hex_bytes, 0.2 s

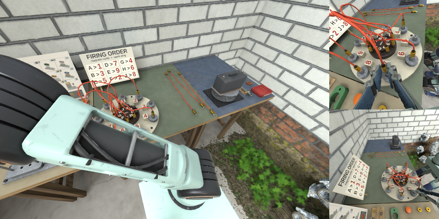R -336 466 293, 46 66 60, 79 1 -61, 16. Base. Camera 588, 0 76 65, 100 0 0

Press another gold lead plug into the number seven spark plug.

7BA81F86980B8497E8FFF800800800
